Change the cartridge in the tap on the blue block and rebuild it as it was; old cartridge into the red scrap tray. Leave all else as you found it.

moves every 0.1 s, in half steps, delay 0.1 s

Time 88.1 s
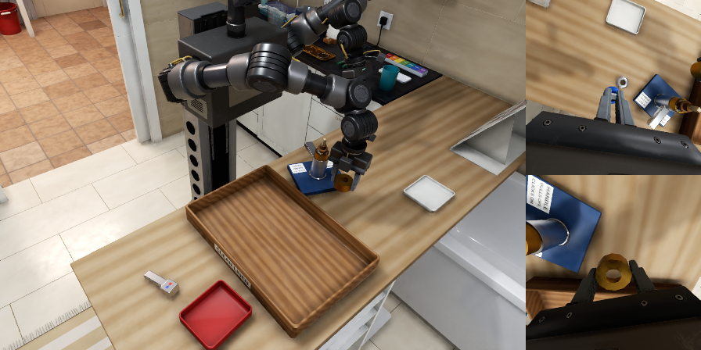C542 R573698457500600501578501438055e511609466 L595665532532590471432500427009e602582602

R511588472499526499500
R505576486
R502560494499504499500
R500540500
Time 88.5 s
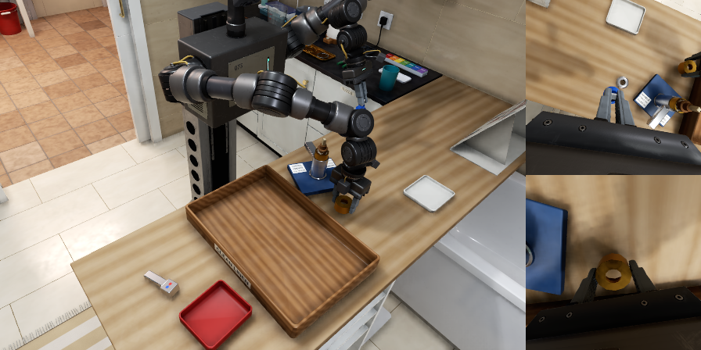C542 R574713453500600500570500429055e514622463 L595665532532590471432500427009e602582602

R501524501500500500519
R500510500
R500504500
hold
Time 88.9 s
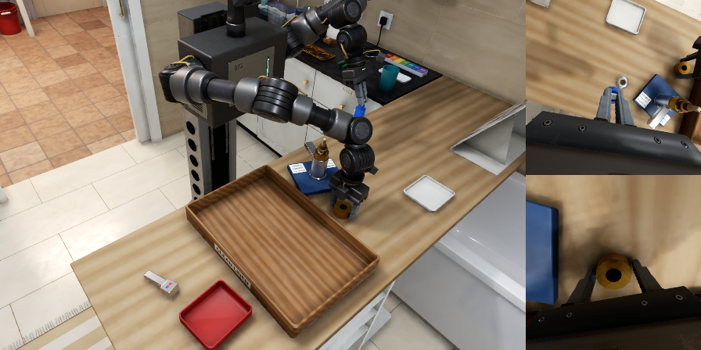C542 R574716453500600500570500429074e515624463 L595665532532590471432500427009e602582602

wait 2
R500492500500500500485
R500480500
R500462500
R499444501
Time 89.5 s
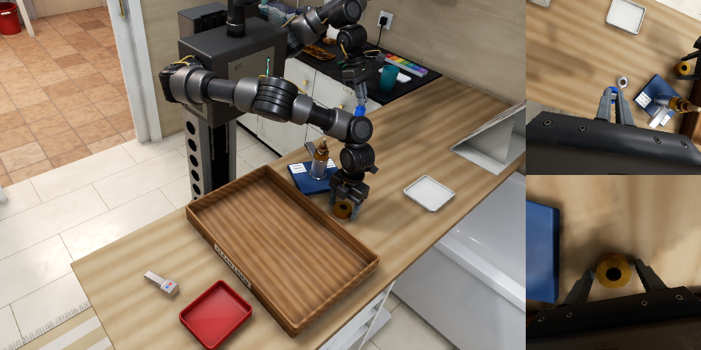C542 R574714453500600500570500429064e514622463 L595665532532590471432500427009e602582602

R499424501
R499410501
R498402509500506497500
R494402519498514493500
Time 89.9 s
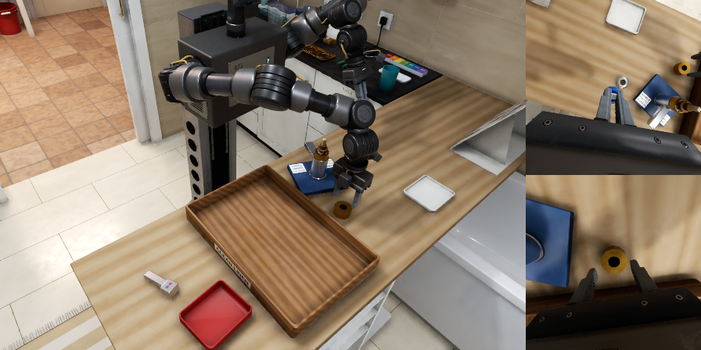C542 R574699453501600500570500429059e512612465 L595665532532590471432500427009e602582602

R485402535498526490500
R479402551498536485500
R473408570500550479500
R468418584504560471500
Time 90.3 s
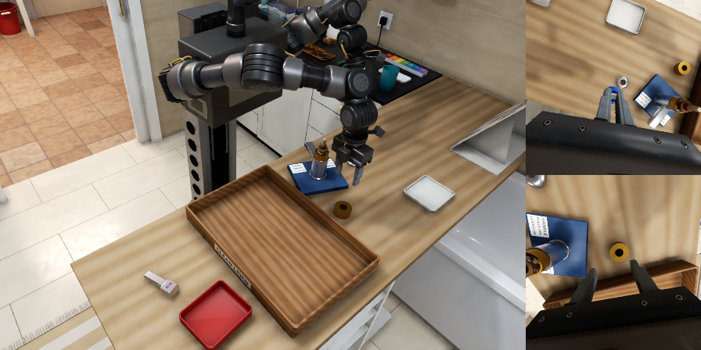C542 R571680461509600498555493417059e501599461 L595665532532590471432500427009e603582602

R463438596508570467500
R462454603511572464500
R465474597514568467500
R469488583514556469500e480488496
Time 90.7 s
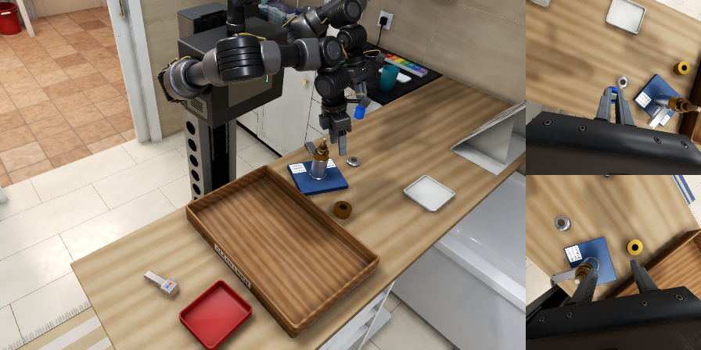C542 R564668479529595493510490401059e490594455 L595665532532590471432500427009e603582602

R477502565513544477500e489482506
R482510548512532484500e498484511
R490516529508520491500
R495518514504510496500
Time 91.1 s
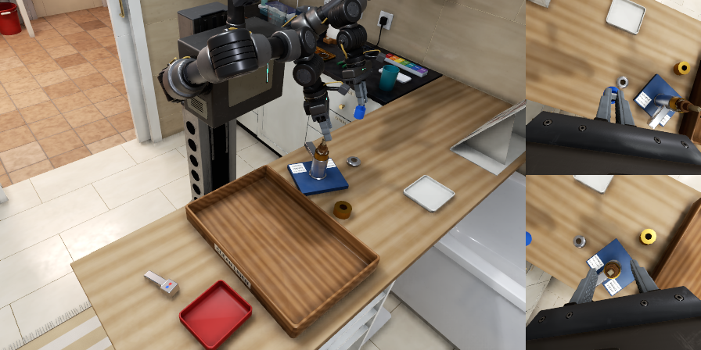C542 R560668490541591491483497401059e488592456 L595665533532590471432500427009e603582602

R499512504
hold
hold
hold
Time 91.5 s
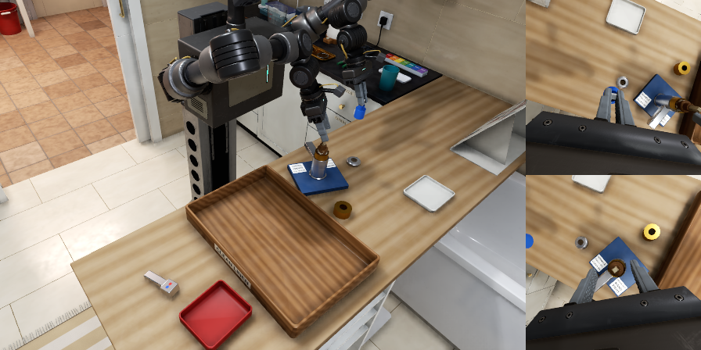C542 R559670492542590490479499402059e489592456 L595665532532590471432500427009e603582602

R500508500
R500518500501502501500
R500534500
R500548500501502499490
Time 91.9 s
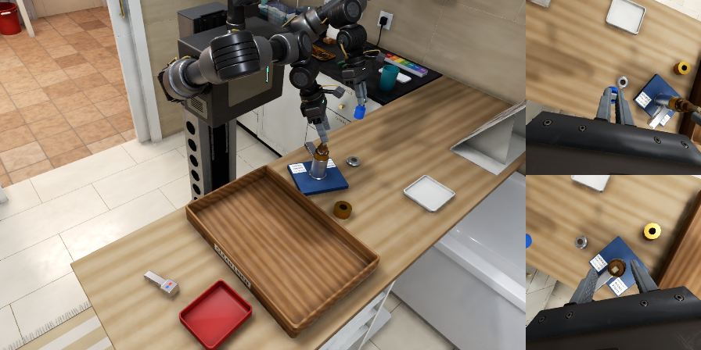C542 R559672492541591491478500402059e491594456 L595665532532590471432500427009e603582602

R499556499500500500500
R499554499
R500542500
R500528500
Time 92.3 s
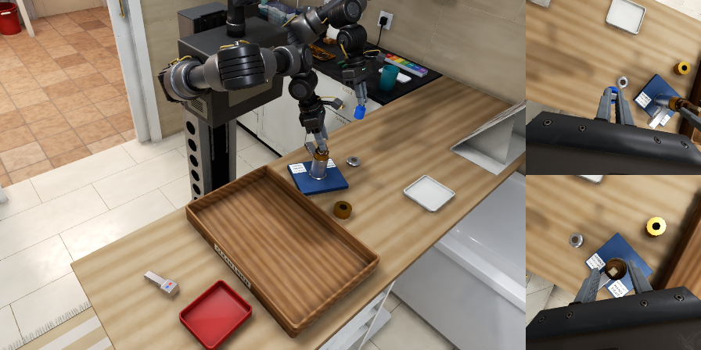C542 R559683492541591491478500402049e494601454 L595665532532590471432500427009e603582602

R500512500
hold
R500500500
R500500500500500500460
R500500500500500500460
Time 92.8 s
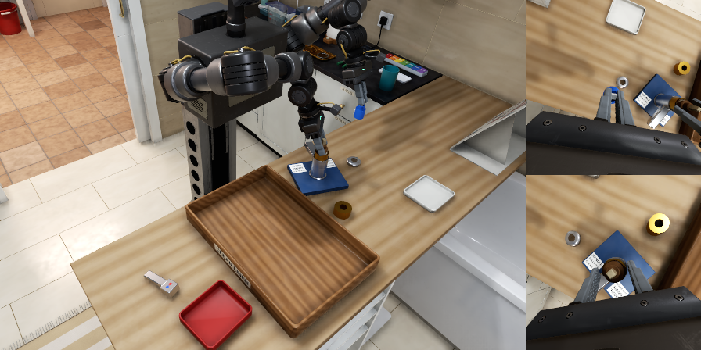C542 R559685492541591491478500402049e495602453 L595665532532590471432500427009e603582602

R500500500500500500460
hold
R500500500500500500466
hold
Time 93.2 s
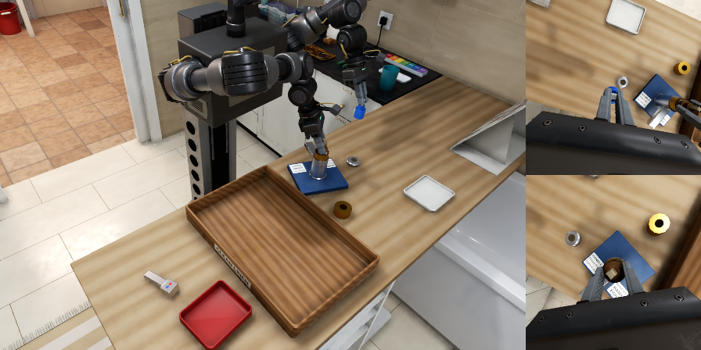C542 R559685492541591491478500402034e495602453 L595665532532590471432500427009e603582602

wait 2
R500494500
R500488500
R500482500
R499476501
R499472501 L493498496
R499470501 L484498488500504500500
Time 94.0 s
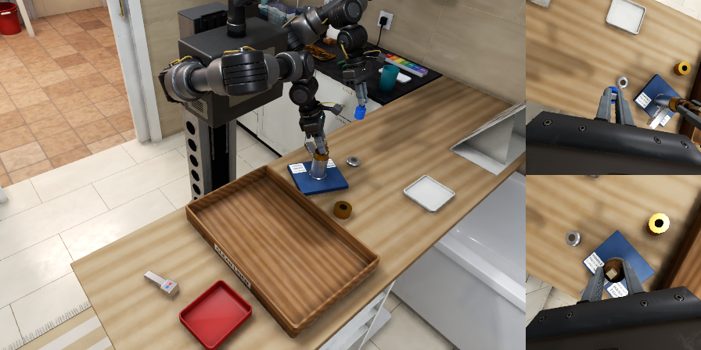C542 R559684492541591491478500402034e494601454 L595665532532590471432500427009e602581601

R497462500500500497500 L473500473500510500500
R496460499 L461500460500516500500
R491460492500502497500e479476503 L449500443500522500500
R485470484500504500500e476482497 L435498429501526501500
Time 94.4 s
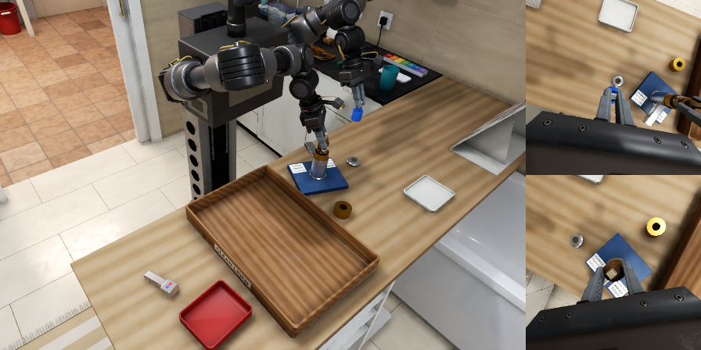C542 R559678492542590491478500402034e492598454 L591665528530590469428500431009e601581597

R478482464501508501500e468490488 L423500412501532501500
R470494446502512504500e462500474 L415500403499536501500
R457500425502516504500e450506463 L414500402497536500500
R448502411502520504500e437508457 L417500410497534500500
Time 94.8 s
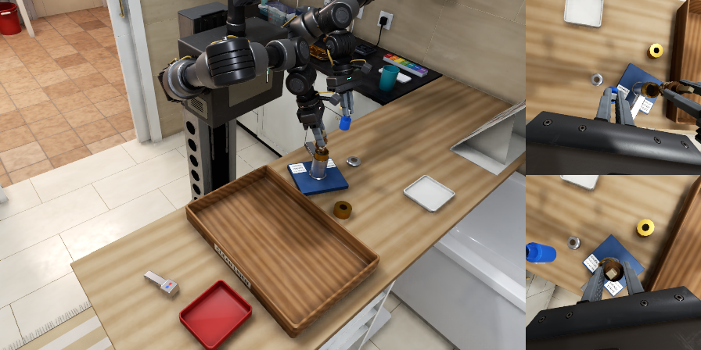C542 R555674484540591489472501404034e483596449 L575665509522591464414500450009e594580578

R439502397503524503500e421510454 L429502423499530499500
R432500386502528504500e415514454 L441506437499524499500
R431500379502530504500e413518457 L458518451497518500500
R432500378500530503500e410506468 L471528466499514501500
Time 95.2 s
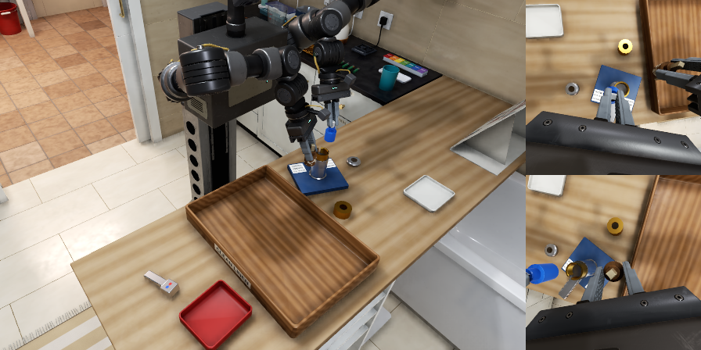C542 R544674466537592485459501409034e471597442 L563666496516590460406501465009e589581568

R431500379500528503500e411498480 L486530482
R432498381500528503500e414502482 L494522495
R431498379499530501500e421516481
R431500379499530501500e428522482 L497502500
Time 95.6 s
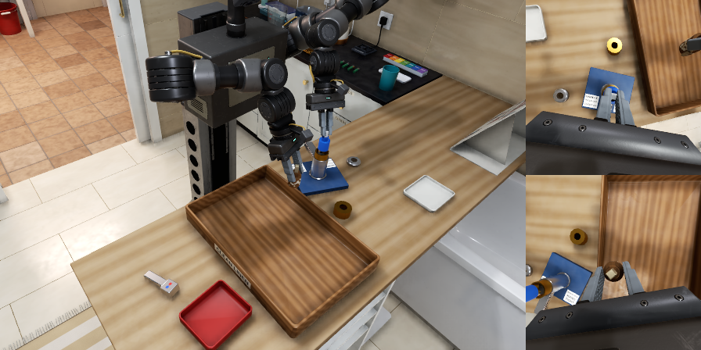C542 R531674442531593479442501419034e454599436 L559671491513590459404500471009e588585562

R428500377499530501500e434522484
R431500379499528501500e441522488 L500500500
R429500378497530500500e447522490
R432502381497530500500e454522491
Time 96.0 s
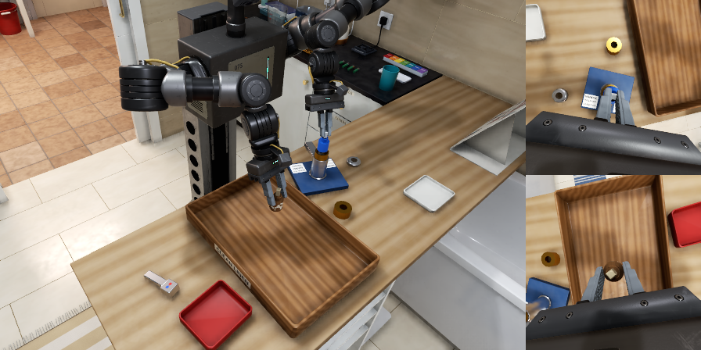C542 R516674416525593473425500433034e438604433 L558671491513590459404500471009e588585562

R429508378496530499500e460524491
R429520378496528499500e468528491
R431538379496528499500e475536489
R432554381496528499500e485546484
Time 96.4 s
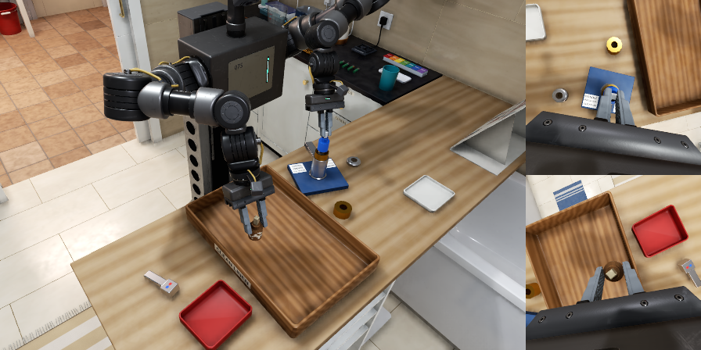C542 R502677392519592467414500449034e430610431 L559671491513590459404500471009e588585562

R438574386496528499500
R441588394494526498500
R452596412494520498500
R459594429496516499500
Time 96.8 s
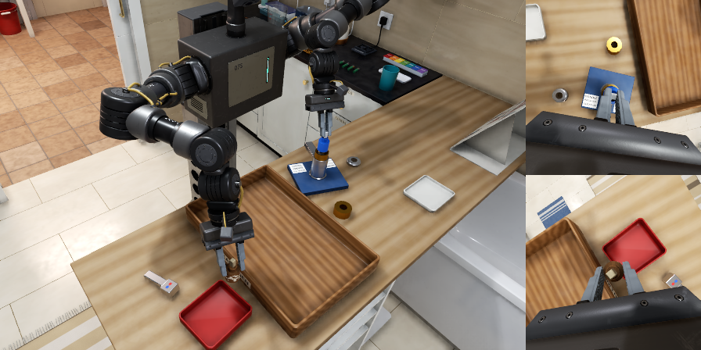C542 R492689373514592463407500464034e429618428 L559671491513590459404500471009e588585562

R472580451496512499500
R484564467497508497500
R495544485499504499500
R501536493500502500520
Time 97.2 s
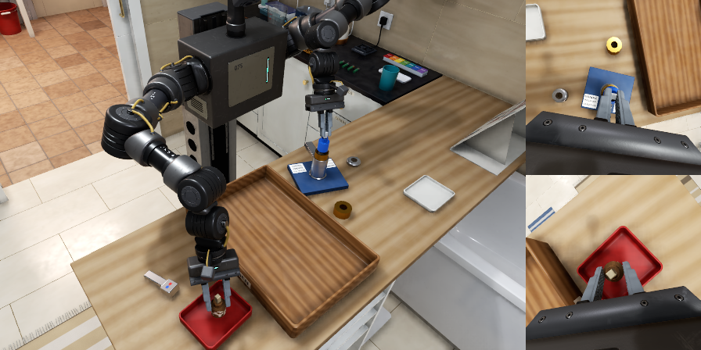C542 R485705362512591460404500473034e430628425 L559671491513590459404500471009e588585562

hold
hold
hold
hold
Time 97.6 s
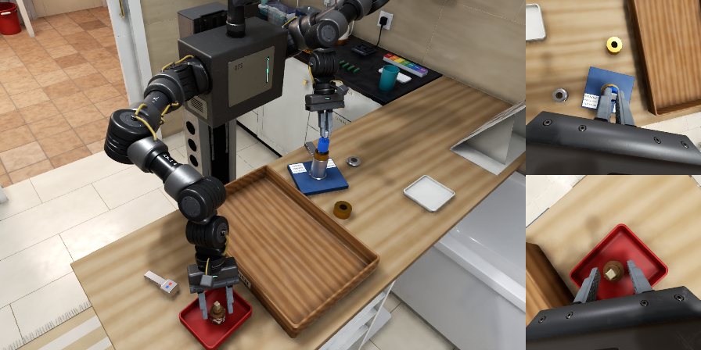C542 R485710361511591460404500473054e431630425 L559671491513590459404500471009e588585562

hold
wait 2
R500500500
L500504500499502499500
L500508500
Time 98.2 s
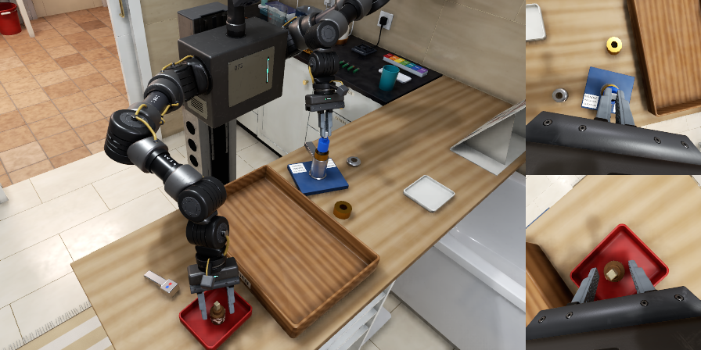C542 R485710361511591460404500473054e431630425 L559671491513590458404500471009e588585562

L499512501500502500500
L500512500
L500514500
L500514500
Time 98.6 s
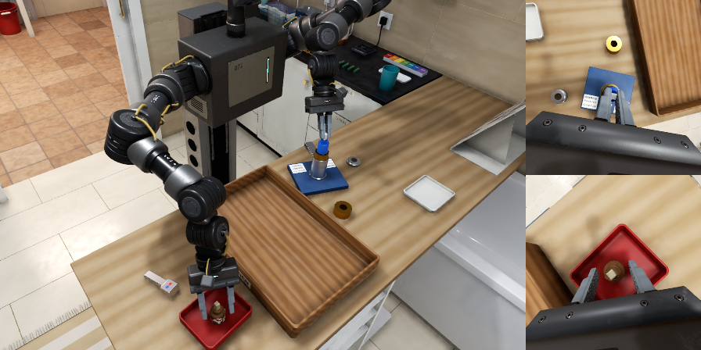C542 R485710361511591460404500473054e431630425 L559674491512590458404500472009e589587561

L499514501
L499512499501500499500
L498510496503500497500
L498510496504500498500
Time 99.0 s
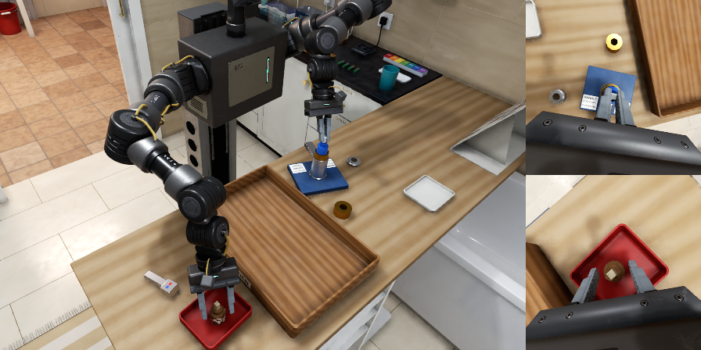C542 R485710361511591460404500473054e431630425 L558676491513590459404501472009e589588560

L498510496504500498500
L498512496
L498512496
L497514497
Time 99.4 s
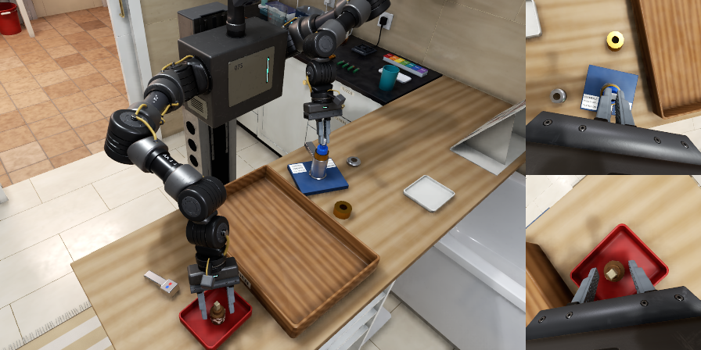C542 R485710361511591459404500473054e431630425 L558678491514591461404503472009e587589557

L498514496
L498520496
L498524496e498508490
L501502496500500500500e500500500
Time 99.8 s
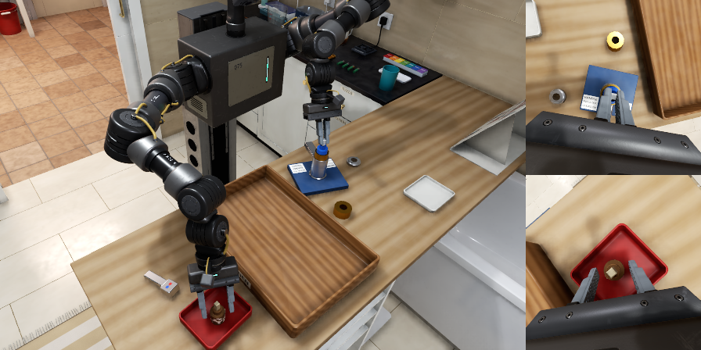C542 R485710361511591459404500473054e431630425 L558678491515590460404503472009e587589557

hold
hold
L500502497
hold
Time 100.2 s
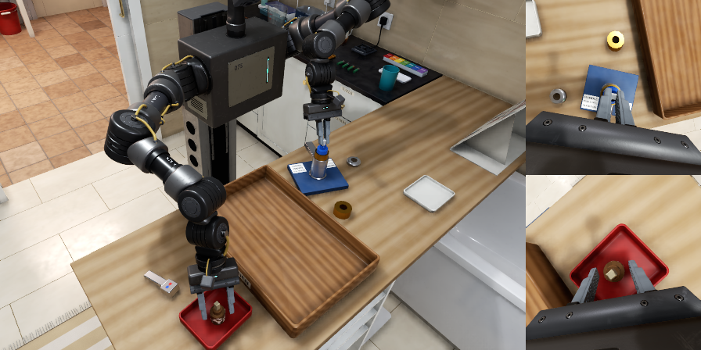C542 R485710361511591460404500473054e431630425 L558678491515591461404504472009e587589557

hold
L501500499500500500500
hold
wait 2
L501500499500500500517
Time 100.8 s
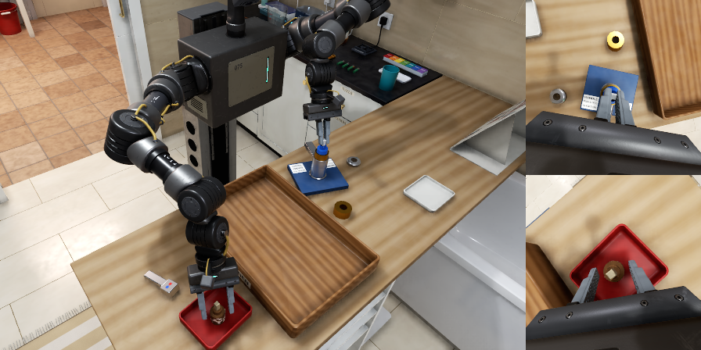C542 R485710361511591460404500473054e431630425 L558678491515591461404504472009e587589557

hold
hold
hold
L499500501
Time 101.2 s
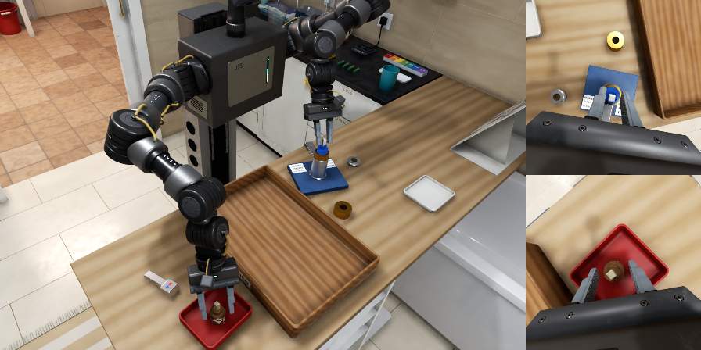C542 R485710361511591460404500473054e431630425 L558678490515591461404504472026e587589557

hold
hold
hold
R500492500500500500527
R500480500
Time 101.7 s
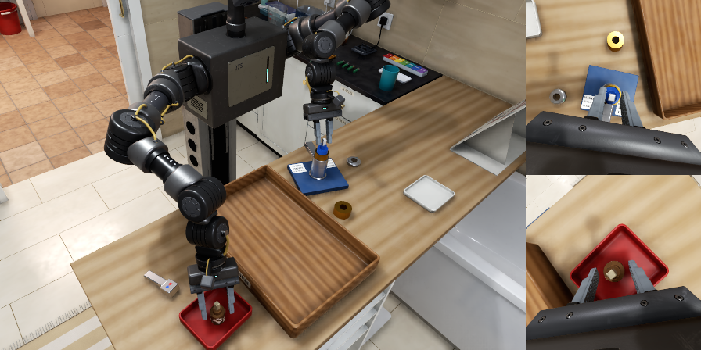C542 R485710361511591460404500473054e431630425 L558678491515591461404504472026e587589556

R501458501
R501442501
R506434505500496503500
R512436511500492506500
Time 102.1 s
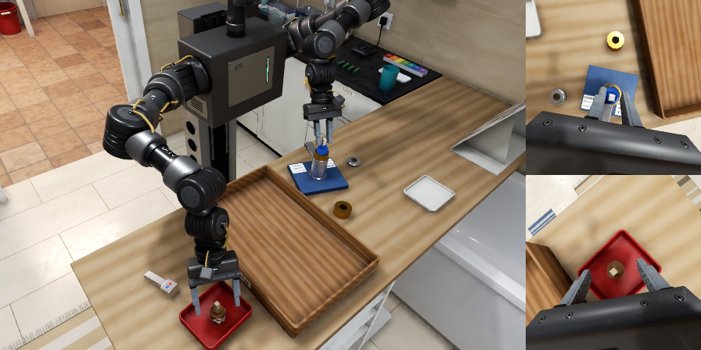C542 R485700361511591460404500473081e430625426 L558678491515591461404504472026e587589556

R526452525502482510500
R538472539501472514500
R554490556502456518500
R568498568503446524500
